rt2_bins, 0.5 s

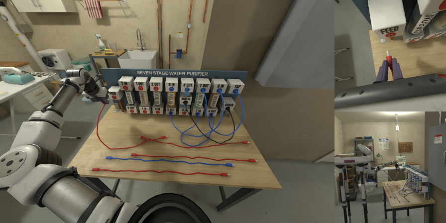R 798 408 189, 42 0 -91, 2 -100 1, 13. Base. Camera 255 4 589, 76 3 -65, 5 -100 0

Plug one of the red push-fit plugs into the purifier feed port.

0 147 123 122 128 128 125 254 128 128 128
